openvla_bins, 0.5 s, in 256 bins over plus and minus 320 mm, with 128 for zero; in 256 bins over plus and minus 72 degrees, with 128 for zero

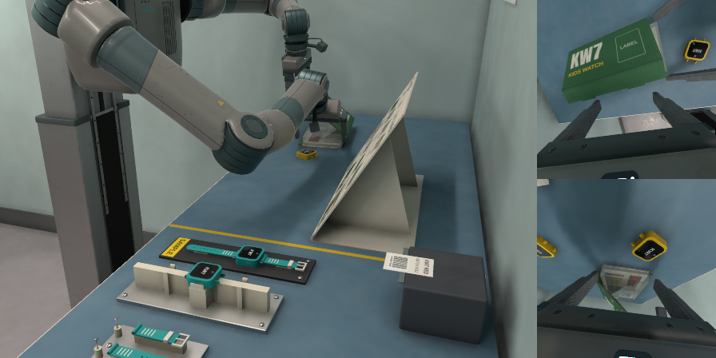R 153 -129 1454, 18 40 90, -97 -9 23, 128. L 98 -232 1557, 8 85 52, -39 50 -77, 120. Base. Camera 472, -1 -93 -38

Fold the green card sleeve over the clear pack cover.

128 123 124 128 128 128 255 126 124 127 123 123 127 239 128 128 128
